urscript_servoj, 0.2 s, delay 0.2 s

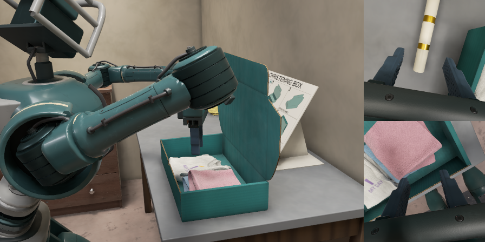R joints 118 23 -100 108 -65 84 -74, 376 -40 167, 0 0 -100, -42 -91 0, 46. L joints 102 73 -99 109 82 -75 36, 485 362 97, 34 0 -94, -2 -100 -1, 60. Torso joints 270. Base. Camera 148 -862 497, 22 93 -29, 97 -24 -4
servoj([2.0529, 0.4028, -1.7415, 1.8781, -1.1418, 1.4714, -1.2935]) # right
rq_move(149) # right
servoj([1.7752, 1.2733, -1.7226, 1.8996, 1.4285, -1.3114, 0.6208]) # left
rq_move(116) # left
set_torso([0.270])
set_base([0.000, 0.000, 0.0000])

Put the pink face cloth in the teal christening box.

servoj([2.0524, 0.4247, -1.7945, 1.9143, -1.1610, 1.4213, -1.0267]) # right
